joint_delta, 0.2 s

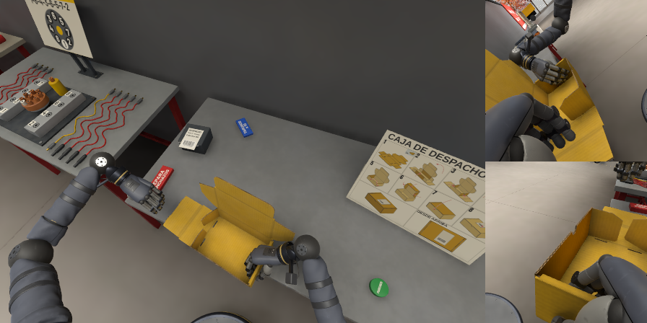R joints 41 22 -45 86 94 -92 -35, 409 -27 832, -51 8 -86, -3 99 11, 6, tips 15 36 124, 21 58 125, 4 57 124, -12 58 121, -27 58 109. L joints 35 68 -26 83 123 -97 -85, 439 385 931, -2 -25 -97, 9 96 -25, 25, tips 15 -27 124, 21 -67 125, 4 -67 126, -13 -67 122, -28 -69 110. Torso joints 653. Base. Camera 315 -111 1702, 46 31 -83, 45 -89 -8

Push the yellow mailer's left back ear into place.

R495497501483510496500494t502510497i500496499m500500500r500500500l500500500 L499499499499497503501502t500502500i500498500m500498500r500498500l500498500
